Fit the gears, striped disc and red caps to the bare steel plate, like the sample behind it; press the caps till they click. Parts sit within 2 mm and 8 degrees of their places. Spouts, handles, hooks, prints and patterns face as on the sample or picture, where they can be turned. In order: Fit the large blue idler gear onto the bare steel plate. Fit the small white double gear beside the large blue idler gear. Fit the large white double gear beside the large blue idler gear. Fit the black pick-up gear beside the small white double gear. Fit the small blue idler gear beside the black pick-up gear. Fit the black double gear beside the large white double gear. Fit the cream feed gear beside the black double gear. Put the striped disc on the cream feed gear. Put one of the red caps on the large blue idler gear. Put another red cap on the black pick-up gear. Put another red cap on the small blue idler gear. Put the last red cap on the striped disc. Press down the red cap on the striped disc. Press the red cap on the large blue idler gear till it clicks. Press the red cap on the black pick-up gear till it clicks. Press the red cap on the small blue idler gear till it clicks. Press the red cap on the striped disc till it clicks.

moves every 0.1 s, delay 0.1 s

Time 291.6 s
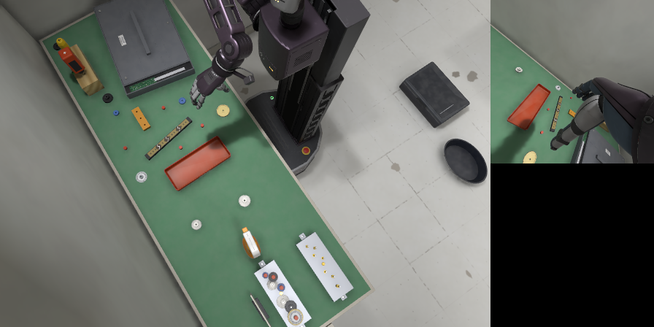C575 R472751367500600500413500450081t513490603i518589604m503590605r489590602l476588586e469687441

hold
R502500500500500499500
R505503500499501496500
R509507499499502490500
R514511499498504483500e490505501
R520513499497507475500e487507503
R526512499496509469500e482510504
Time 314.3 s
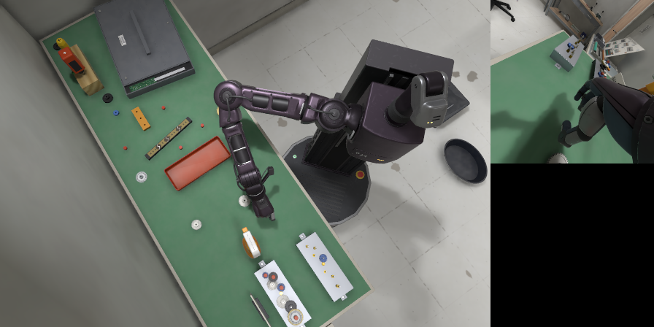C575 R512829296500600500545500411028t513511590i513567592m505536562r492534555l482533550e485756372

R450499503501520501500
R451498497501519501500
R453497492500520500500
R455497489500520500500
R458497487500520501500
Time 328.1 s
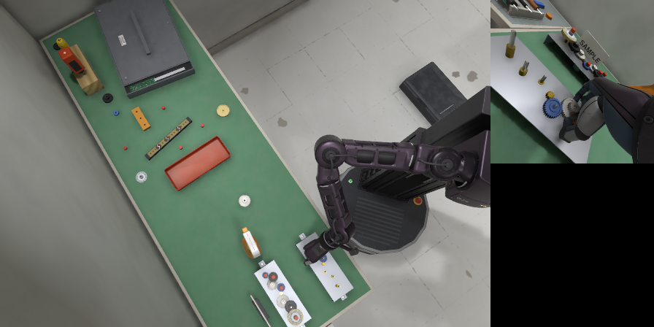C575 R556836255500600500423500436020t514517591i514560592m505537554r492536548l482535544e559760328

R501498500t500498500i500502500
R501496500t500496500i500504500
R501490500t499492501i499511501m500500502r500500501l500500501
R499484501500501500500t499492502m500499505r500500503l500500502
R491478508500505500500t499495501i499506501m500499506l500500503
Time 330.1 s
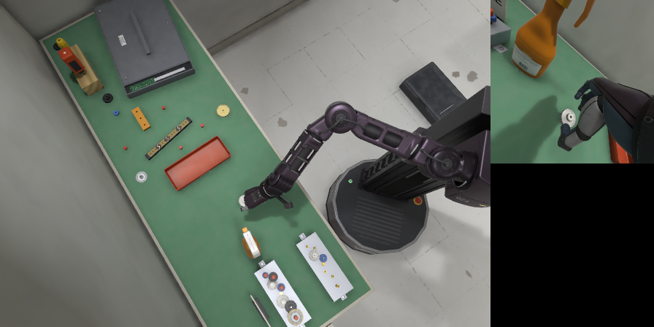C575 R502827300501600500409501458034t512507592i513571593m505536562r492534555l482533550e566752351

R487516509500495501500
R496513503
R500509500
R501506500
R502504499
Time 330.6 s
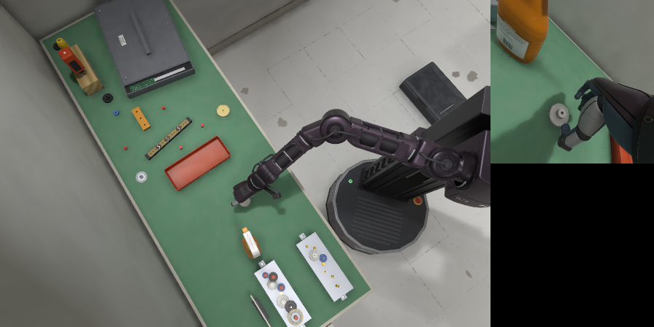C575 R495835305500600500413500451034t512507592i513571593m505536562r492534555l482533550e564755346

R502503499
hold
hold
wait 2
R503499499
hold
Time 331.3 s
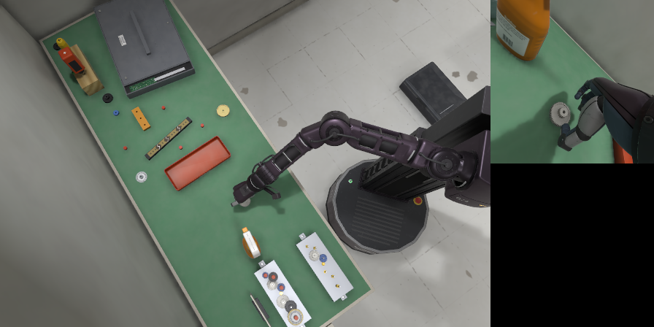C575 R495836305500600500413500451034t512507592i513571593m505536562r492534555l482533550e563755345

R503498498
hold
hold
hold
R502508499
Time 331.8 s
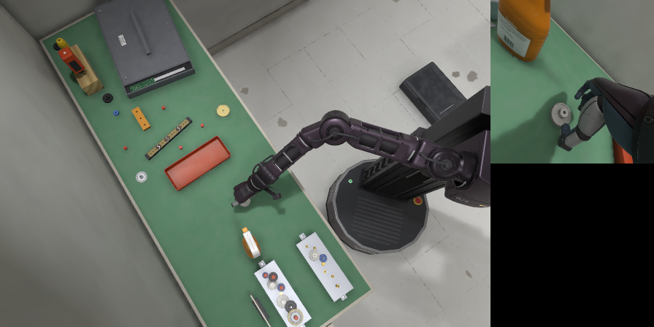C575 R495836304500600500413500451034t512507592i513571593m505536562r492534555l482533550e563755345

R502516498
R501518498
R501515498
R502511498
R503507499
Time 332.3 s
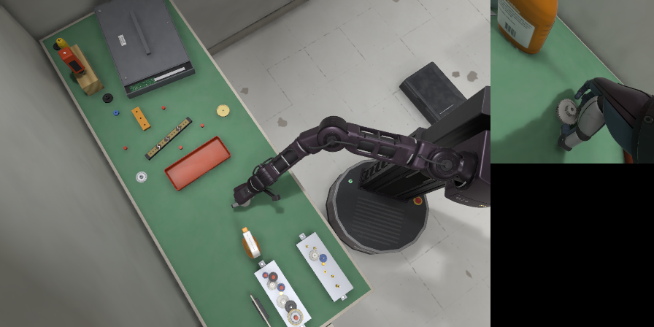C575 R495843304500600500413500451034t512507592i513571593m505536562r492534555l482533550e562758340

R503503499
hold
hold
R502502499t501505499i501495499
Rt501506499
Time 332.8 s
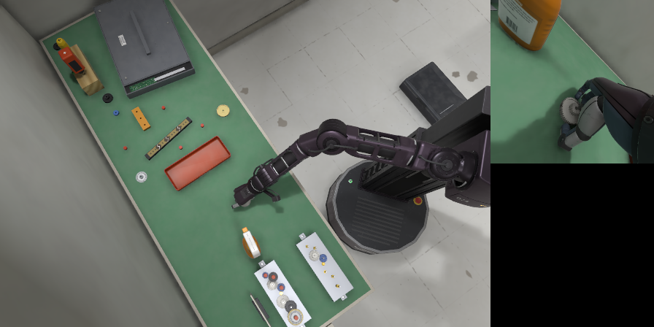C575 R495845304500600500413500451034t512507592i513571593m505536562r492534555l482533550e561759339

Ri500495499
Rt500505500i500495500
Rt500500499i500495500
Ri501495500
Rt500501499i500499499
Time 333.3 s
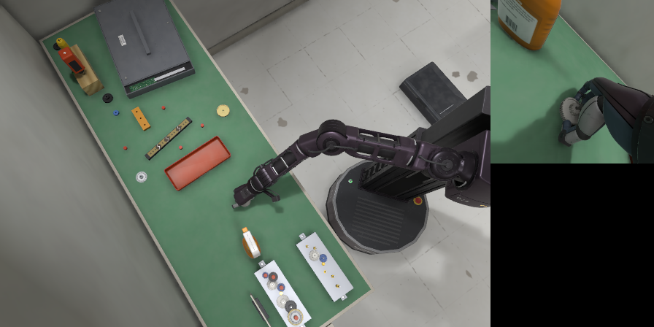C575 R495845304500600500413500451026t513512591i513564592m505536561r492534555l482533550e561759339

R503496499t500505500i500497499m499500500r500500498l500500499
R504488499i500496499m500500498l500500498
R509480496r500500497
R518475489t500504499m500500497l501500498
R525475483m500500497r500500498l501500498
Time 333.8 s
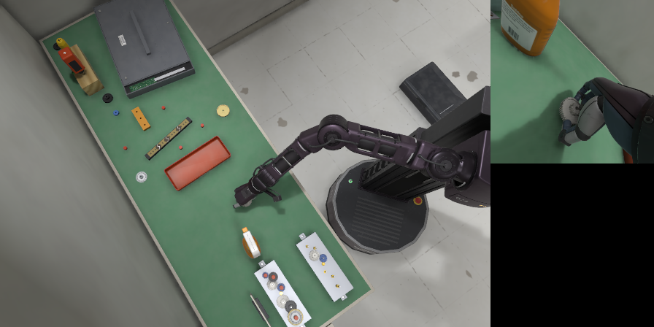C575 R497840303500600500413500451025t513513591i513564591m505536559r492534553l482533548e562757342

R534480476r500500498
R541487470i501495499m500500497r500500498l500500498
R545491466
R546494464500499500500m500501498r499501498l500500498
R544494464500498500500
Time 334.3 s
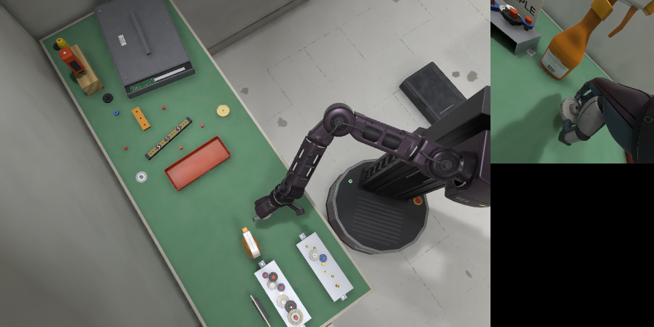C575 R516832289500600500413500451024t513514591i514564592m505537555r492534550l482533546e565752350

R543493463500498500500
R542491461500497499500
R541488461500496499500
R539485461500495500500r500501499l500501500
R538483461500494500500
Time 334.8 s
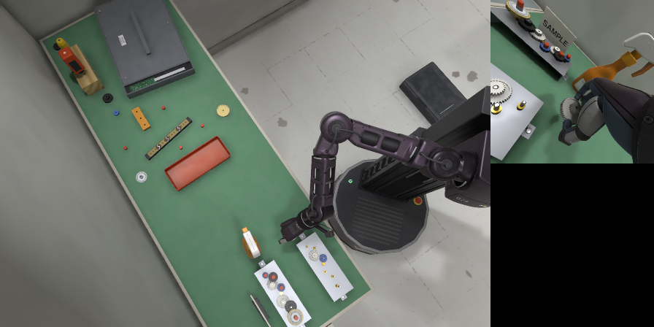C575 R537827270500600500416500446024t513514591i514564592m505537554r491534549l482533544e563754345

R537481460500492499500
R537480461500491499500
R537480462500489500500
R537482463500488500500e494503470
R533488467500488500500e495502471
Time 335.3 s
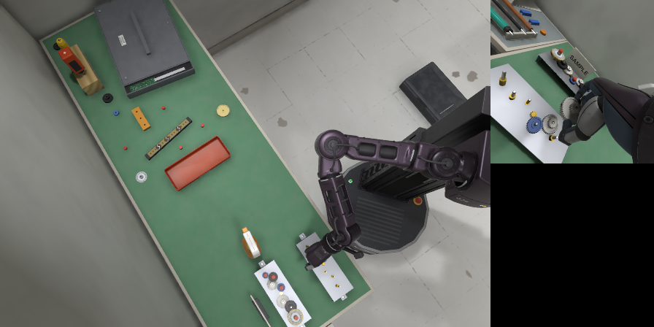C575 R557817250500600500425500434024t513514591i514564592m505537554r491535548l482534544e560757332

R529495473500489500500e497501474
R519505483500492500500
R509511492
R503511498
R501507500
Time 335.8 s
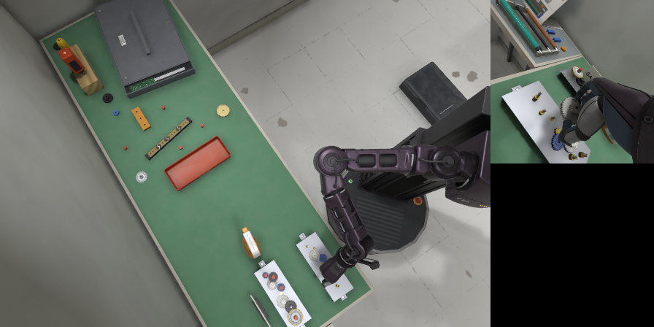C575 R567818240500600501435500424024t513514591i514564592m505537554r491535548l482534544e558758320

R501504500
R501503500
hold
hold
Rt501504500l500501499
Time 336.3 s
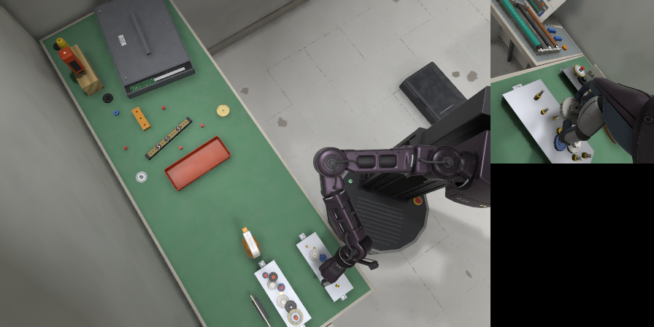C575 R566820240500600500435500424024t513514591i514564592m505537554r491535548l482534544e558759320

hold
hold
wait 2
R500500501
hold
hold
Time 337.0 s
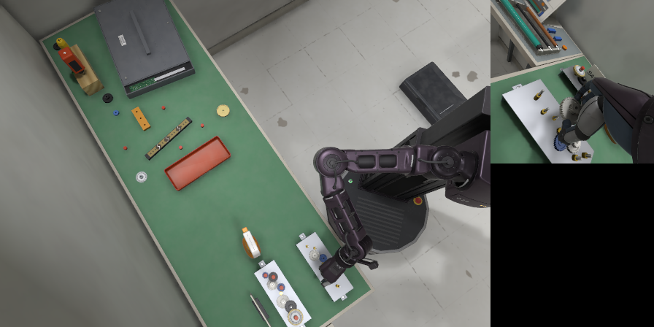C575 R566820240500600500435500424025t514514591i514564592m505537554r491535548l482535543e558759320

hold
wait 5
R501508500
R500517500
R500521500
R501520500
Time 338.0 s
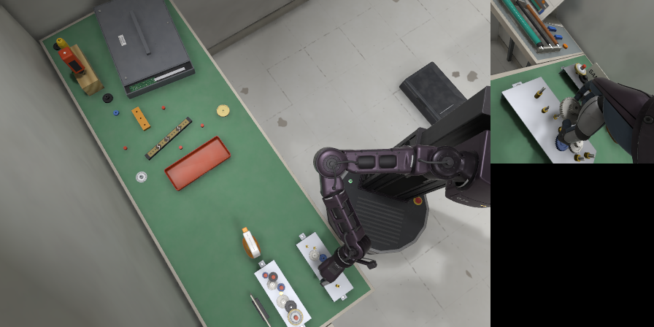C575 R566824240500600500435500424025t514514591i514564592m505537554r491535548l482535543e559760319

R501515500
R501510500
R501507500
R501506500
R501506500
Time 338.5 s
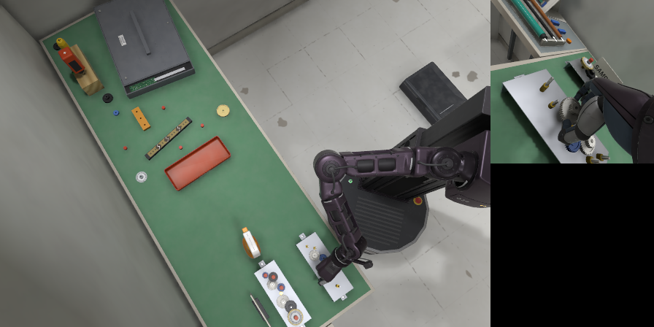C575 R566831240500600500435500424025t514514591i514564592m505537554r491535548l482535543e559762318

R502508500
R502509500
R501509500
hold
hold
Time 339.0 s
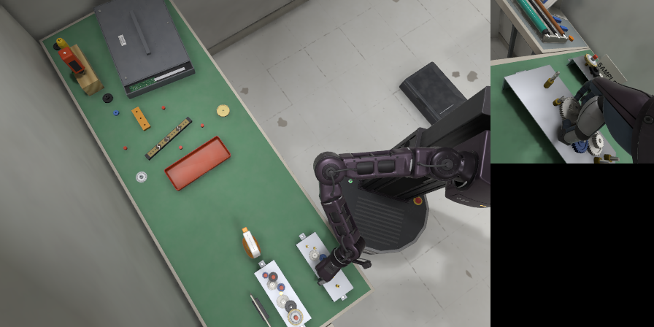C575 R566835240500600500435500424025t514514591i514564592m505537554r491535548l482535543e559764316

hold
Rt500502499i500498499
R501499500t500500499i500499500
R501498500t499498500i500502500
R501496500t499496501i500504500
R501490501t500495502i500505500
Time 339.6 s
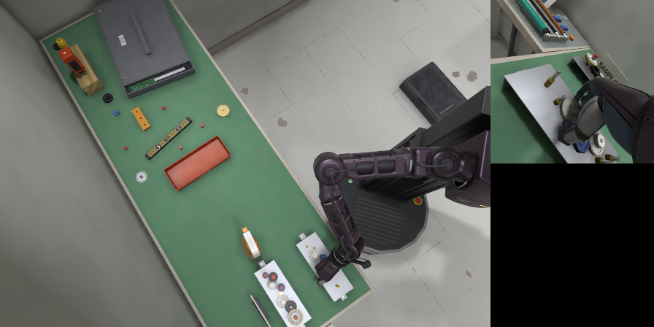C575 R566836240500600500435500424026t514513591i514565592m505537554r491535548l482535543e559764316

R501483503t500497501m500500501r500500501l500500501
R501477514i499502500m500499504r500499504l500500502
R501474527500499500500t499500499m500500505l501498504
R501480542m500500505l500499503
R501488550m500500504r500500502
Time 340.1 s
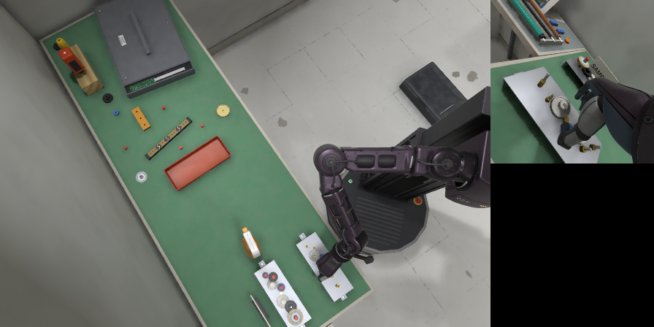C575 R566827246500600500435500424032t513509592i513570592m505537558r492534551l482534546e559760324

R500494549r500500502l500500501
R500497543m500500502l500500501
R500499531500499500500r500500502e512491533
R500500520m500500501l500500501e509495522
R500499509e505498512
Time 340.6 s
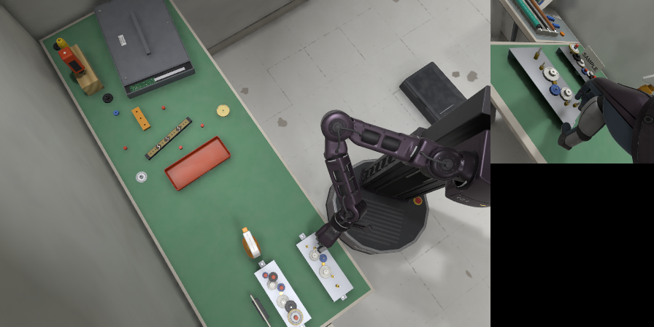C575 R566823269500600500436500423032t513509591i513570592m505537562r492534554l481534548e564753347

Rl501500501
hold
R501500499
hold
Rl500499501
B500497499
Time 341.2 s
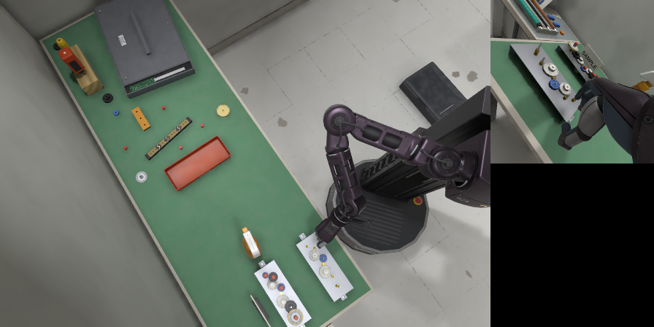C575 R565823271500600500436500423032t513509591i513570592m505537562r492534555l482534549e565752350

B501493497
B501489495
B502485494
B502481493
B502479492
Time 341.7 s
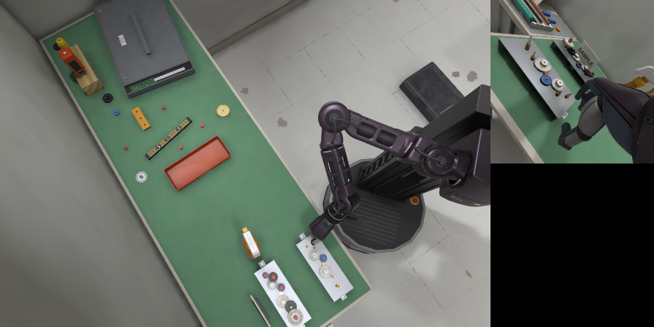C575 R559823274500600500435500424032t513509591i513570592m505537562r492534555l482533550e561752352

B502476490
B503472488
B504468487
B504466486
B503463485
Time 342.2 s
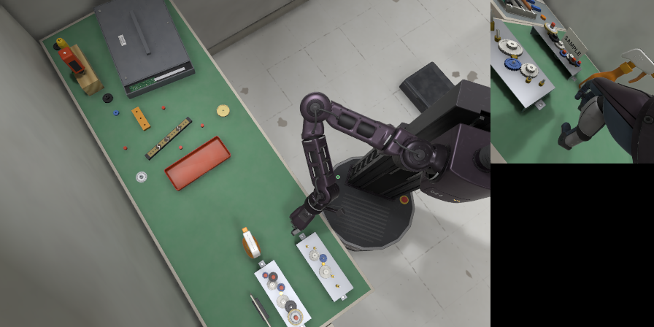C575 R542823282500600500432500427032t513509591i513570592m505537562r492534555l482533550e548752360

B503460483
B504457482
B505455482
B505451480
B505450479
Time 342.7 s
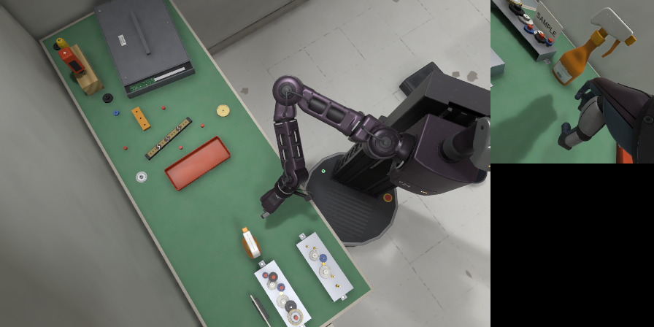C575 R517823297500600500427500432032t513509591i513570592m505537562r492534555l482533550e529752373

B505447478
B505447478
B505444477
B505443477
B505441476
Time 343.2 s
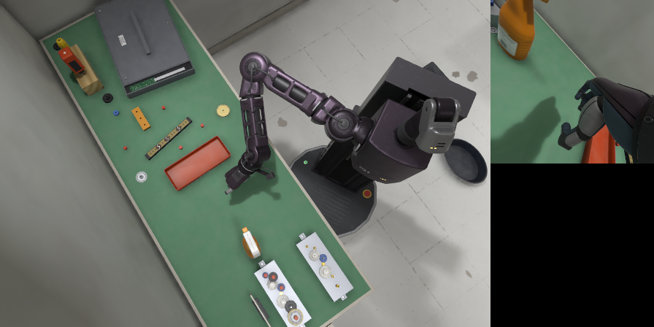C575 R486823317500600500421500438032t513509591i513570592m505537562r492534555l482533550e505752392

B505439475
B506438475
B506439475
B506438474
B505437474
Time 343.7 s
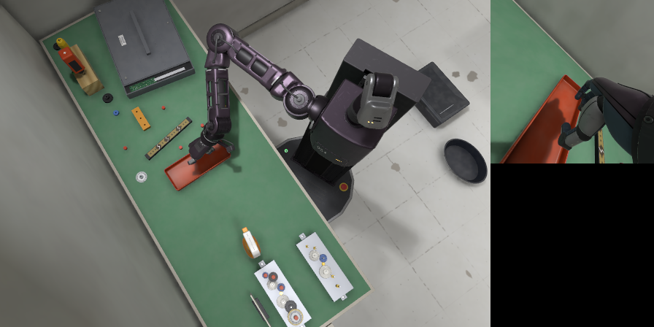C575 R453823343500600500416500446032t513509591i513570592m505537562r492534555l482533550e480752416

B505437474
B506437474
B506438475
B506438475
B505440475
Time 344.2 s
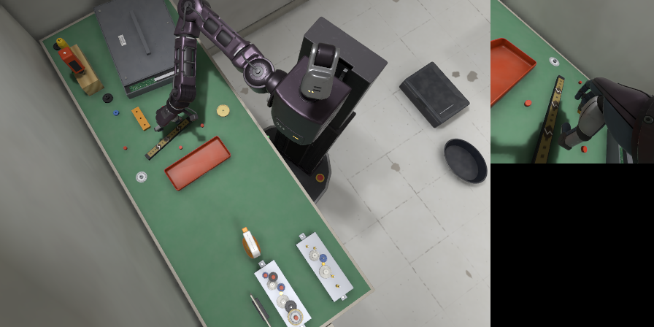C575 R422823374500600500411500455032t513509591i513570592m505537562r492534555l482533550e456752444

B505439475
B505442476
B506442476
B505444477
B505446478
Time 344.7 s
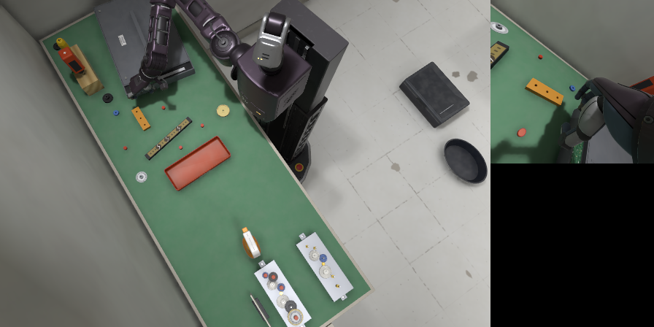C575 R396823405500600500407500463032t513509591i513570592m505537562r492534555l482533550e436752472

B505447478
B505450479
B504452480
B504455482
B504457483
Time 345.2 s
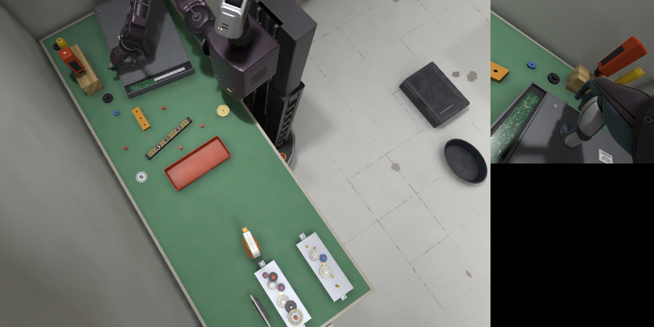C575 R376823434500600500404500471032t513509591i513570592m505537562r492534555l482533550e421752498

B504460483
B504463484
B504466486
B503469488
B503471489
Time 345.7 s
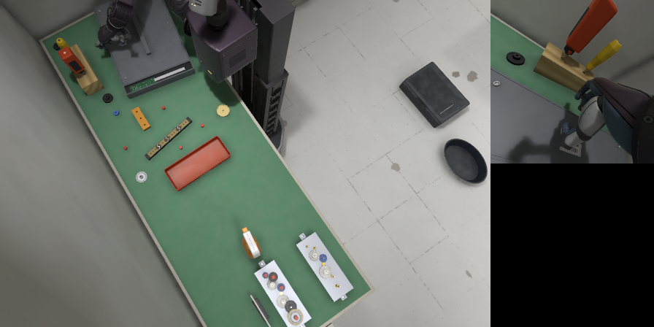C575 R363823457500600500403500477032t513509591i513570592m505537562r492534555l482533550e411752518

B503474489
B502479491
B502483493
B501486494
B501489495
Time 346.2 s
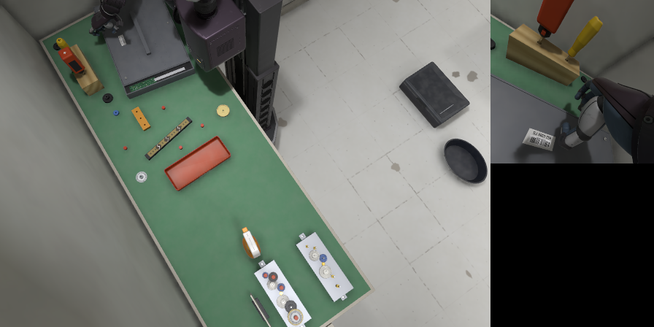C575 R356823470500600500402500480032t513509591i513570592m505537562r492534555l482533550e406752531

B501492497
hold
hold
hold
hold
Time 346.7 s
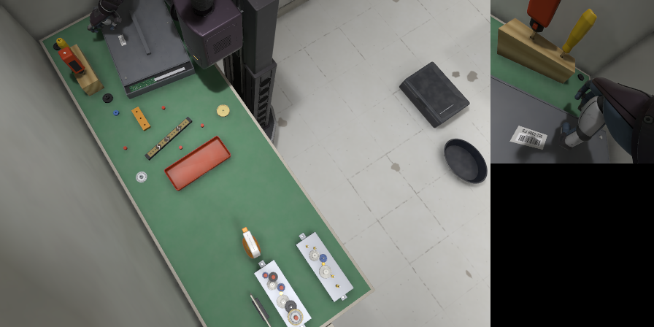C575 R354823473500600500402500481032t513509591i513570592m505537562r492534555l482533550e404752534

hold
R498500500i500499500
R491500498500499500500t500501500
R481501497t501506500i501494499m500500499r500500499l500500499
R468502496500498500500t501503500i501496500m500499500r500500501l501500500
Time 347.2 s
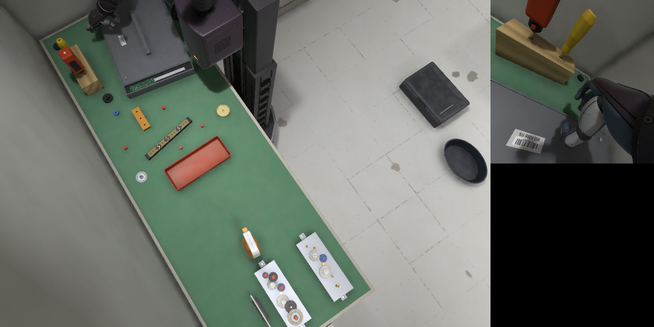C575 R352823473500600500402500480031t512509591i513569592m505537562r492534555l482533550e404752534

R457502496500497500500t500504499i500495499m500500499r500499500
R449502496500496500500t501512497i502488497m500500498r500500498l500501498
R445502495500496500500t500500499i500501500m500500501r500499500l500500501
R444502495500496500500t500498500m500500501r500500501l500500501
R444504495500496501500l500500501
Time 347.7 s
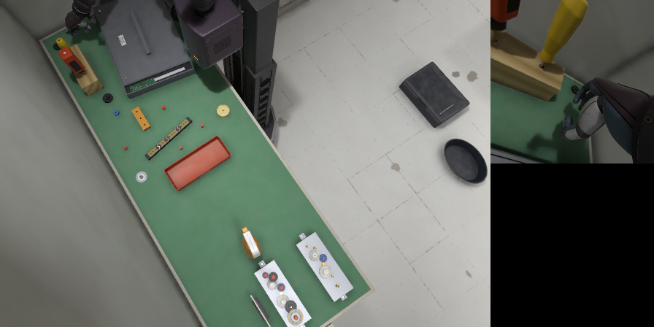C575 R327825471501600500403501474019t514517590i514561590m505536562r492533554l482533549e392756527

R445506496500496501500
R446508497501496501500
R453512497501497501500
R464516497500498501500e478511470
R479517498e484508477
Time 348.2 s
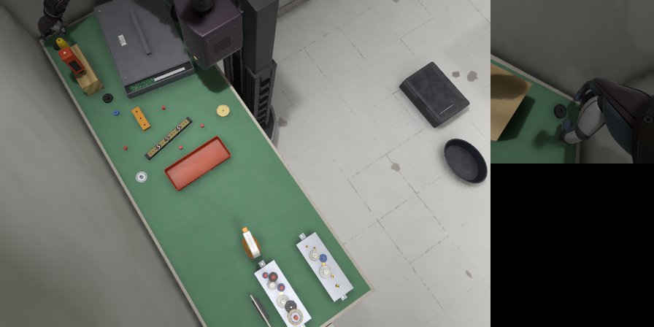C575 R301829469501600500405501468025t513514590i513566591m505536562r492534556l482533550e378762512

R491514500501499501500
R498511500
R501508500500500501500
R501504499
R501502500
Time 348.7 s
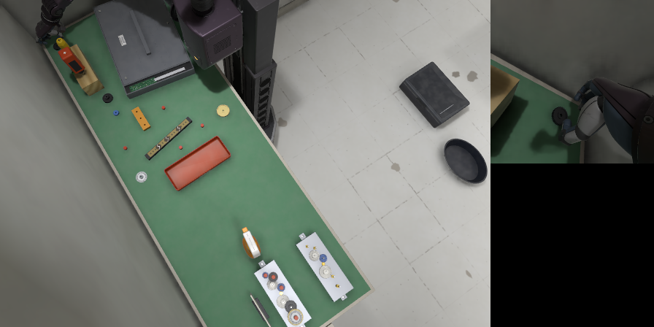C575 R296836469500600500406500467025t513514590i513566591m505536562r492534556l482533550e373765504

R501501500
hold
hold
R502499499
hold
hold
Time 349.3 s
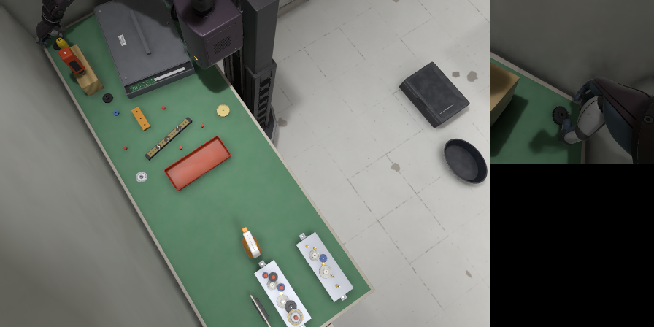C575 R296837469500600500406500467025t513514590i513566591m505536562r492534556l482533550e373766504

R501507500
R502515500
R502518499
R502516500
R501512499
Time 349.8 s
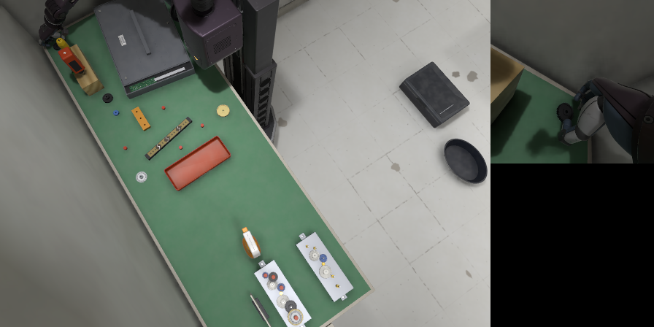C575 R296842469500600500406500467025t513514590i513566591m505536562r492534556l482533550e373768503

R501508500
hold
hold
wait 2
Rt500504500i500495501
hold
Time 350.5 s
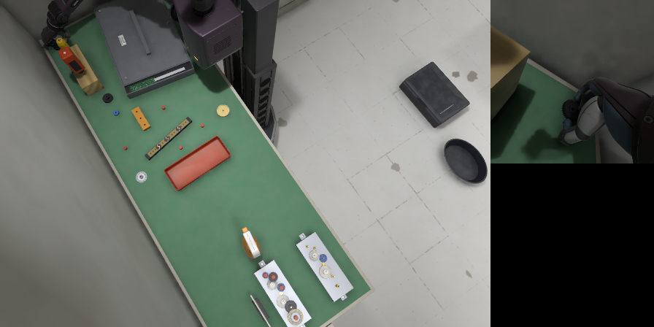C575 R296845469500600500406500467025t513514590i513566591m505536562r492534556l482533550e372770501

hold
R502501499t501502500i501495500
Ri501495500
Rt501501500i501495500
Rt500499500i500499500
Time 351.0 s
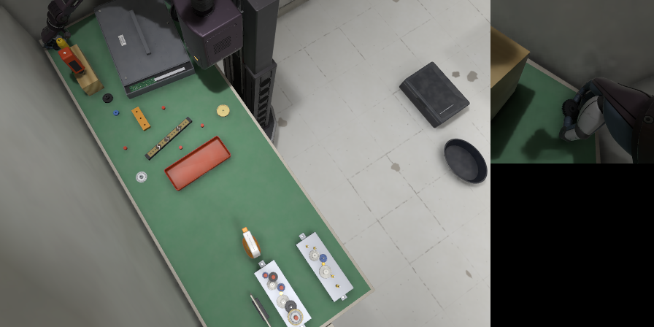C575 R296845469500600500406500467018t514518590i514560591m505536562r492534556l482533550e372770501

Rt500502499i500498499m500500499r500500499l500500499
Rt499504499i500497499m500500497r500500497l501500498
Rt500505499i501496499
Rm500500497l501500498
Ri501495499m500500497r500500498l500500498
Rr500500498
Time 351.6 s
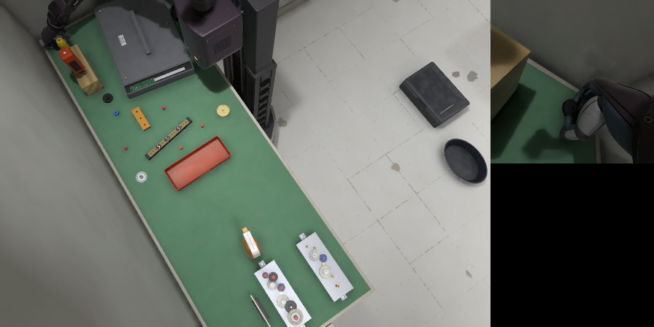C575 R296845469500600500406500467016t514519590i514559591m505537559r492534553l483533548e372770501

Rm500500497r500500498l500500498
R501495499
R501487499m500500498r500501498l500501498
R505475500
R514465500500499500500
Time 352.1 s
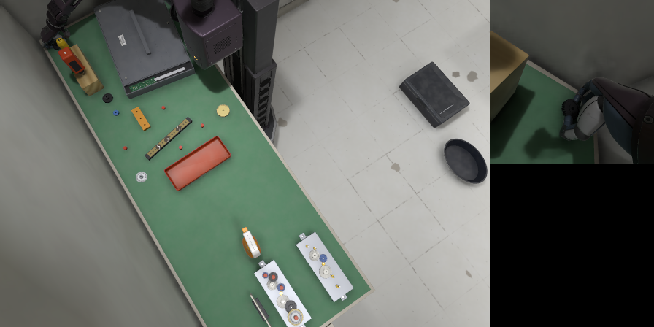C575 R296843469500600500406500467016t514519590i514559591m505537555r492534550l482533545e372769502

R525461501500498500500
R537464501500497500500m500501499r500501499
R546469501500495500500
R550476499500492500500
R553481495500489499500
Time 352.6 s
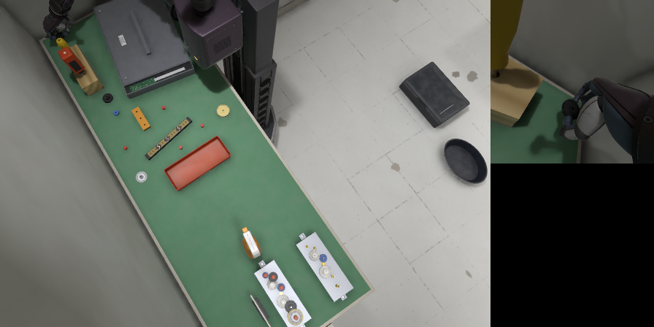C575 R310826470499600500407499463017t514519590i514559591m505537554r492535549l482534544e382760517

R554485491500487499500
R552489484500486499500
R550491476500484499500
R546493468499484499500
R541495462499485499500
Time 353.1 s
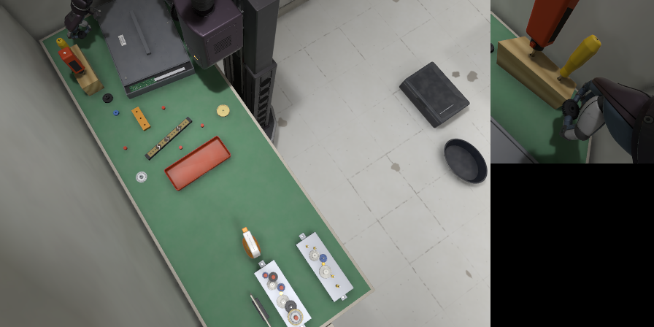C575 R337819464499600500418500443017t514519590i514559591m505538554r492535549l482534544e395754528

R536496457500488499500
R533497454500491499500
R530498452500493499500
R527498450500495499500
R523499448500496500500e465510465
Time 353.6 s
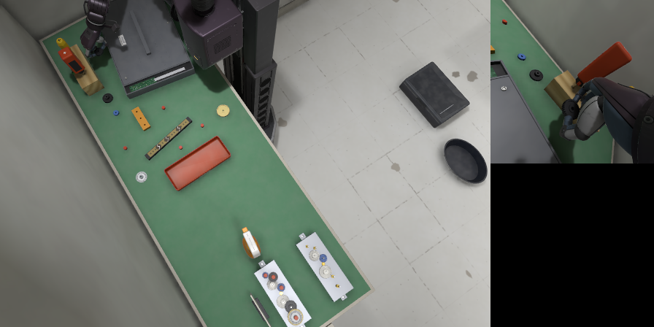C575 R355816443500600500431500428017t514519590i514559591m505538554r492535549l482534544e388757523

R518500447500496500500e464508458
R513500446500495500500
R509502446500493500500
R505502448499491500500
R503501453499490500500
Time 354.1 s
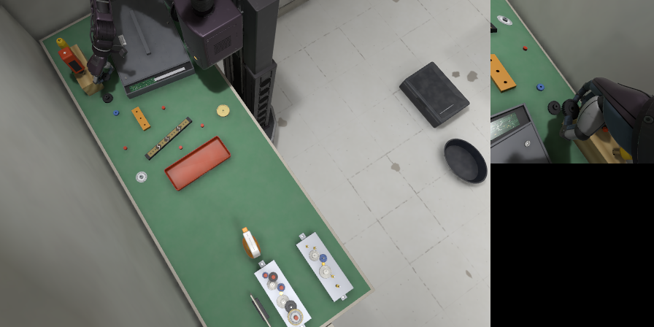C575 R364817415500600500437500422017t514519590i514559591m505538554r492535549l482534544e370762500

R502501462500491500500
R501501474500493500500
R500500485
hold
hold
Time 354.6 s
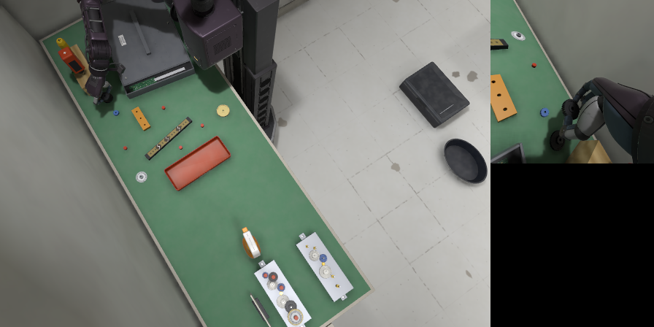C575 R364817398501600500448501414017t514519590i514559591m505538554r492535549l482534544e364765485

hold
B500501502
B499504508
B498509518
B497513528
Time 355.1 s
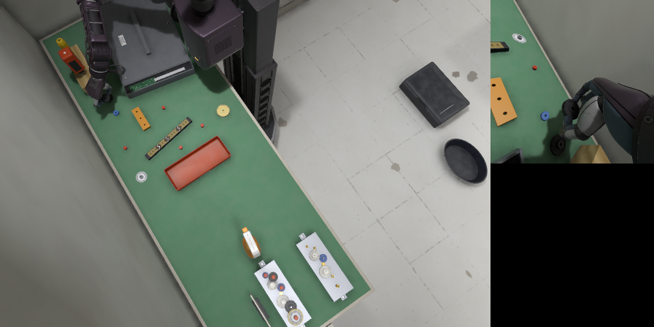C575 R365817396501600500450500414017t514519590i514559591m505538554r492535549l482534544e364765483

B497518537
B496522544
R501500499 B494525551
B493528559
B492531566
